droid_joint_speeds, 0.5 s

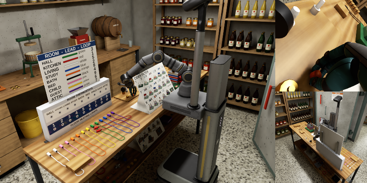R joints -23 52 9 79 -40 75 139, 496 130 24, 0 0 -100, 1 -100 0, 8, tips 12 30 104, 20 50 105, 5 50 105. Torso joints 593. Base. Camera -506 1358 823, 55 -71 -44, -80 -60 -4

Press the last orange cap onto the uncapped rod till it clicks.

[0.16, -0.35, -0.06, 0.16, 0.12, 0.17, -0.10, 1.00, 0.000, 0.003, 0.000, -0.002, -0.003, 0.000, 0.000, -0.002, 0.000, 0.000, 0.000, 0.000, 0.000]
